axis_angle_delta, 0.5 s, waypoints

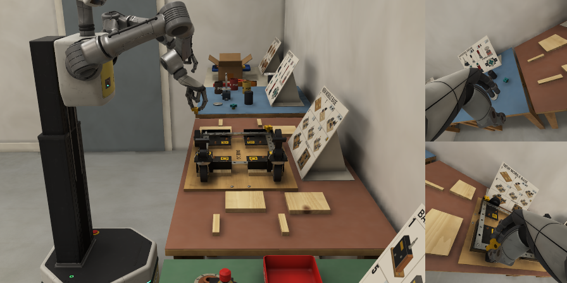R 503 21 994, 1 1 -100, 94 -34 1, 21, tips 15 30 134, 26 69 135, 7 66 135, -11 46 60. L 427 480 1075, 5 1 -100, -94 -34 -5, 46, tips 13 -20 134, 25 -81 135, 7 -82 135, -11 -44 71. Base. Camera 632 -1946 1508, -3 94 -33, 100 2 -2

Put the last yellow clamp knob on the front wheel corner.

right position: 4.2 0.3 -6.0; rotation: -0.55 -0.01 -0.83 1.2; gripper: 0.6; thumb: -0.4 2.1 -0.6; index: -0.2 -1.3 -0.4; middle: 0.0 -0.6 -0.2; ring: 0.0 0.0 0.0
left position: 0.0 0.0 -0.1; rotation: 0.98 -0.15 -0.15 0.1; gripper: 4.6; thumb: 0.0 0.0 0.0; middle: 0.0 0.0 0.0; ring: 0.0 0.0 -0.1
base: 0.1 0.0 0.0
